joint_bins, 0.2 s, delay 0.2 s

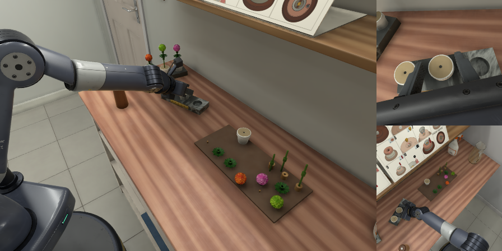R joints -50 45 69 44 23 125, 463 567 57, 27 73 -63, 94 -34 0, 54. Torso joints 274. Base. Camera 653 -194 568, -17 73 -66, 98 19 -4

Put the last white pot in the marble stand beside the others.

142 121 130 131 138 122 143 128 128 128 128
